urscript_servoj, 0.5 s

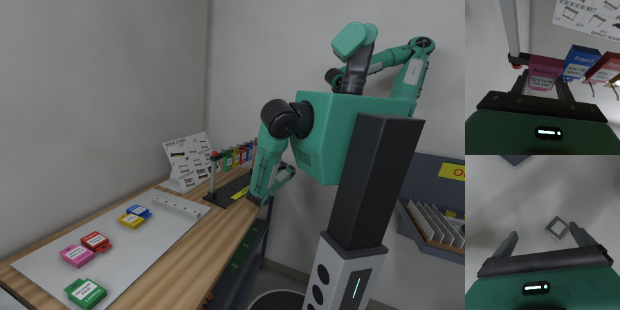R joints 155 34 -121 138 -69 114 -94, 362 -287 551, 25 -78 -58, 25 63 -74, 110. L joints 20 -2 -51 79 80 91 -93, 600 61 214, 68 61 40, -67 75 0, 55. Torso joints 794. Base. Camera -608 605 608, 91 -27 -31, -25 -96 9
servoj([2.7137, 0.5854, -2.1062, 2.4068, -1.2029, 1.9899, -1.6380]) # right
rq_move(0) # right
servoj([0.3446, -0.0393, -0.8962, 1.3718, 1.3961, 1.5928, -1.6271]) # left
rq_move(128) # left
set_torso([0.794])
set_base([0.000, 0.000, 0.0000])

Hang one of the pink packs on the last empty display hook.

servoj([0.3782, -0.0097, -0.8746, 1.3368, 1.4358, 1.5684, -1.5872]) # left
rq_move(133) # left
set_base([0.000, 0.000, -0.0003])
